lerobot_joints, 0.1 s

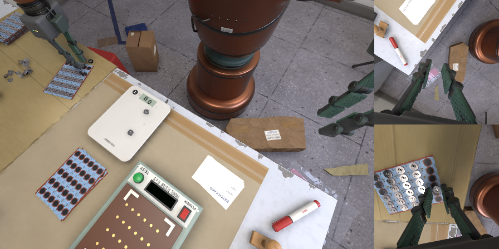R joints 119 77 -104 87 -69 79 -79, 672 -310 777, 0 0 -100, -95 -31 0, 22. L joints 105 97 -54 107 118 -111 -24, 574 419 966, 0 -5 -100, -92 -38 2, 26. Torso joints 135. Camera 830 291 1247, -33 -25 -91, -57 82 -2
{"right_j1.pos": 119.3, "right_j2.pos": 77.4, "right_j3.pos": -104.2, "right_j4.pos": 86.7, "right_j5.pos": -69.1, "right_j6.pos": 78.9, "right_j7.pos": -79.5, "right_grip.pos": 16, "left_j1.pos": 105.5, "left_j2.pos": 96.9, "left_j3.pos": -54.3, "left_j4.pos": 107.1, "left_j5.pos": 118.1, "left_j6.pos": -110.5, "left_j7.pos": -24.1, "left_grip.pos": 19, "t1.pos": 135.1}

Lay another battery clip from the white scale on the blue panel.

{"right_j1.pos": 121.1, "right_j2.pos": 75.3, "right_j3.pos": -103.3, "right_j4.pos": 86.3, "right_j5.pos": -68.3, "right_j6.pos": 80.9, "right_j7.pos": -75.4, "right_grip.pos": 16, "left_j1.pos": 105.5, "left_j2.pos": 96.9, "left_j3.pos": -54.4, "left_j4.pos": 107.1, "left_j5.pos": 118.0, "left_j6.pos": -110.5, "left_j7.pos": -24.2, "left_grip.pos": 19, "t1.pos": 135.1}
